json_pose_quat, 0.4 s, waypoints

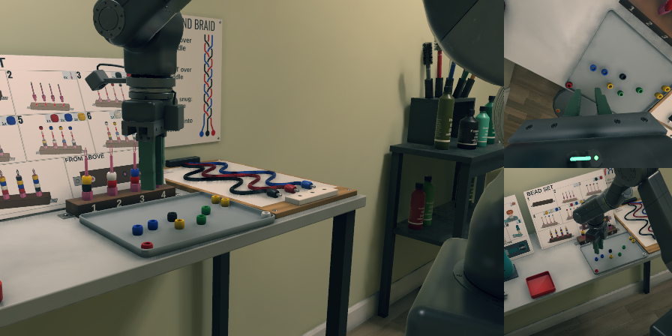R 571 15 100, 0 -1 -100, 34 -94 1, 26. Camera 96 579 272, 47 -86 -20, -88 -48 3
{"arm": {"position": [0.571, 0.015, 0.100], "rotation": [0.004, 0.985, 0.174, 0.001], "gripper": 0.026}}

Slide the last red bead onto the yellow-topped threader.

{"arm": {"position": [0.545, 0.061, 0.047], "rotation": [0.001, 0.978, 0.209, 0.001]}}
